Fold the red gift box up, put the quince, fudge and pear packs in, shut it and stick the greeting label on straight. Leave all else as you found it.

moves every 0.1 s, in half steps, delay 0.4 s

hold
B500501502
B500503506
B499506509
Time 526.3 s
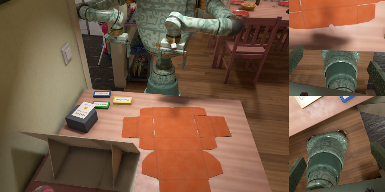C538 R457644533500600501405500533110e401594580 L528633484500600499405500531110e598589498

L503500500 B499506509
R503498500 B500504506
hold
L496498501
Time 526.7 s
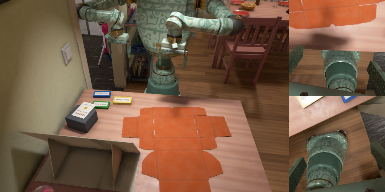C538 R458644532501600501405500531110e402594578 L530634484500600499405500530110e600589499

hold
hold
hold
hold
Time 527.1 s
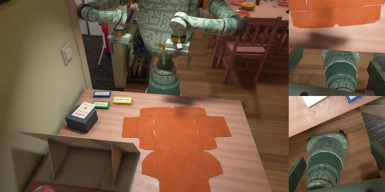C538 R460644531501600501405500530110e404594576 L533634483500600500404500529110e603589499

hold
hold
hold
hold
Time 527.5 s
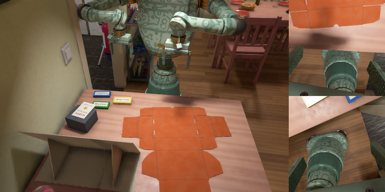C538 R460644531500600501405500530110e404594576 L533633483500600500404500529110e603589499

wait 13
B498506500
B495517500
B493529500
B491535500
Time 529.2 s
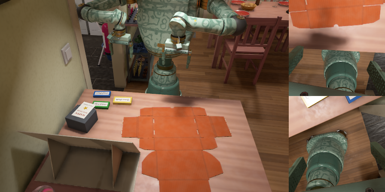C538 R460644531500600501405500530110e404594576 L533633484500600500404500529110e603589499

B491536500
B492530500
B495519499
B497508502
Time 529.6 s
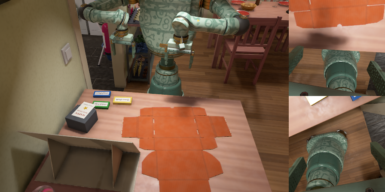C538 R468644531501600501405500530110e414594575 L541633483500600499404500529110e613589499

B499504513
B500506529
B500510545
B499513558
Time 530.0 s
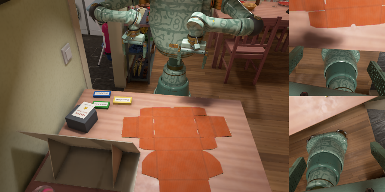C538 R481644530500600501405500530110e423594575 L553633483499600500404500529110e622589498

B498515567
B498516570
B498516569
B498515563
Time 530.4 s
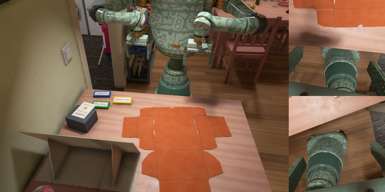C538 R490644523501600501402500521110e431594559 L566633482500600500402500520110e637589506

B498512552
B499509537
B500505520
hold
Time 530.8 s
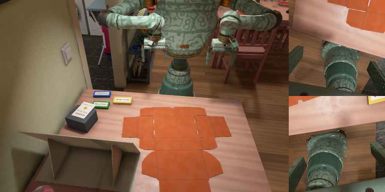C538 R513644511500600501400500501110e448594536 L596633487500600499400500500110e661589524

hold
hold
hold
hold
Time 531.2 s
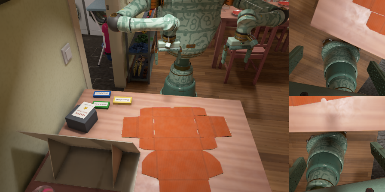C538 R526644508500600501400500492110e456594528 L610633491500600499400500491110e669589532

hold
hold
hold
R502500503
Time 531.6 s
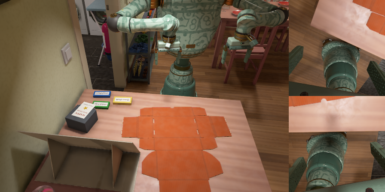C538 R525644508500600501400500492110e456594528 L610633491500600499400500491110e669589532

R508500504502502496500
R514502505504502492500
R520502508505504486500e498504504
R528504512507504483500e496504505
R536502516511506477500e496508505
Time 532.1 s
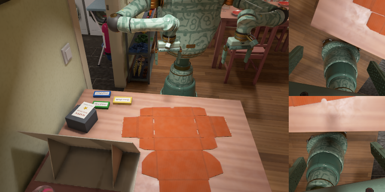C538 R525644508500600501400500492110e456594528 L610633491500600499400500491110e669589532

R543500518513510473500e496512508
R550496521515514469500e496514508
R558490522519516464500e497516510
R566486524524520461500e495518511
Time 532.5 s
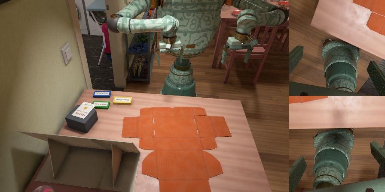C538 R530645509511599506401511495110e455596529 L610633491500600499400500491110e669589532

R571474520527526456500e495518514
R573464516532532452500e492520516
R574450511537536449500e490522517
R572438500542542445500e491522519
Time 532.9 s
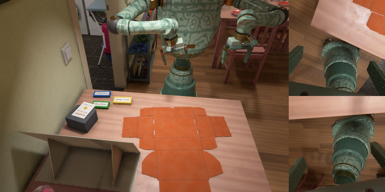C538 R542644514534593515406533508110e455599530 L610633491500600499400500491110e669589532

R568426485548548443500e490520520
R559416470554552441500e491524521
R545412450560556442500e492526523
R526412427566562441500e491526526
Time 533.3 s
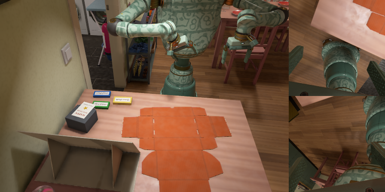C538 R557636517567571523427556540110e454603533 L610634491500600499400500491110e669589532

R506416405571566441500e490524527
R480430386576568441500e490524527
R455450372578572441500
R430476361582574443500
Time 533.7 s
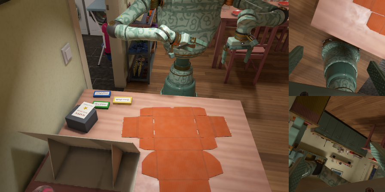C538 R568618509595530511474551582110e452608537 L610633491500600499400500491110e669589532

R407504360585576444500
R386536365591576445500
R372566377598574442500
R371588393603572434500
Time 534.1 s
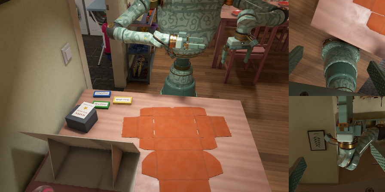C538 R563606484595495468532498595110e450612543 L610633491500600500400500491110e669589532

R378600416602570429500e501504502
R386604437597568426500e499494496
R392602457588570427500e499486488
R398600475583574430500e501484487
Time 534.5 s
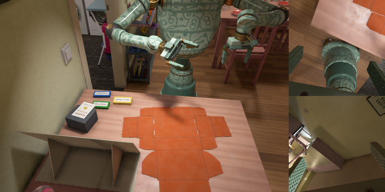C538 R539615457563501423555428543110e448613546 L610633491500600499400500491110e669589532

R405596494577574435500e501484487
R412590511568576441500e499484488
R420584526561574448500e499484488
R429572534556574455500e499484488
